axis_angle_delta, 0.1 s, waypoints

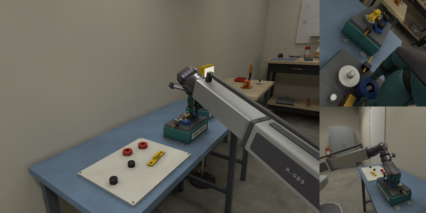R 809 -158 898, 0 0 -100, 39 -92 0, 15, tips 15 22 122, 15 71 123, 7 33 70, -8 29 64, -17 31 56. Base. Camera 53 509 1255, 81 -50 -31, -53 -85 -2

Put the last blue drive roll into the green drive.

position: 0.1 0.0 -1.1; rotation: -0.66 -0.75 -0.01 0.2; gripper: 0.0; thumb: 0.2 2.3 -0.7; index: 0.4 -2.4 -0.6; middle: 0.0 -0.1 0.1; ring: 0.0 0.0 -0.1; little: 0.0 0.0 0.1
base: -0.1 0.0 0.0
